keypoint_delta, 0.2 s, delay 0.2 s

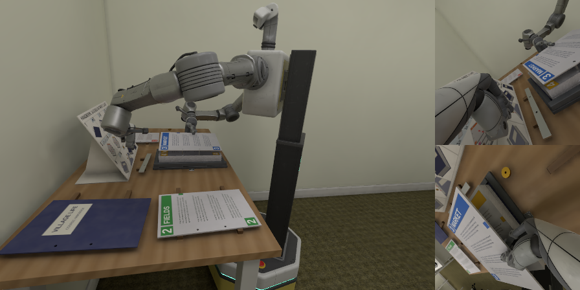R -115 320 1140, 39 3 -92, -15 99 -4, 0, tips 18 46 133, 26 61 134, 7 58 134, -11 47 60. L -341 308 849, -9 93 36, 23 37 -90, 0, tips 22 -47 87, 19 -51 134, 6 -47 80, -11 -43 72. Base. Camera 1180, 2 31 95, 100 -6 0

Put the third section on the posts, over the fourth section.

R497502498499519500503520504t507533481i497484493m498483490r500499500 L500500500t500500499i500499500m500501501r500500500
